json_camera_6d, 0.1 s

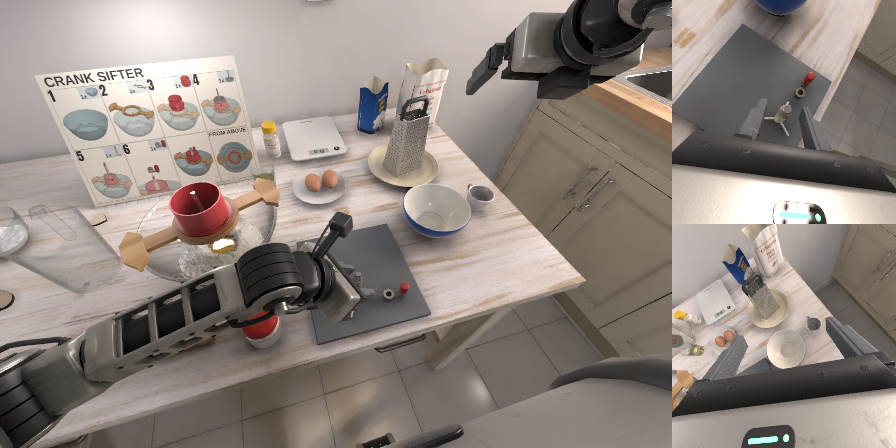R 256 -194 395, 8 -8 99, 99 9 -7, 110. L 36 101 480, 52 21 83, 58 62 -52, 46. Base. Head -16 50. Camera 518, 0 -64 -76
{"right": {"position": [0.256, -0.194, 0.395], "rotation": [0.079, -0.993, -0.087, 0.994, 0.085, -0.073], "gripper": 0.110}, "left": {"position": [0.036, 0.101, 0.480], "rotation": [0.623, -0.755, -0.206, 0.583, 0.623, -0.522], "gripper": 0.046}, "base": [0.000, 0.000, 0.000], "head": [-0.274, 0.870]}

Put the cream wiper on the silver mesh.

{"right": {"position": [0.256, -0.194, 0.394], "rotation": [0.079, -0.993, -0.087, 0.994, 0.085, -0.072], "gripper": 0.110}, "left": {"position": [0.036, 0.100, 0.480], "rotation": [0.626, -0.754, -0.200, 0.582, 0.622, -0.523], "gripper": 0.006}, "base": [0.000, 0.000, 0.000], "head": [-0.273, 0.870]}
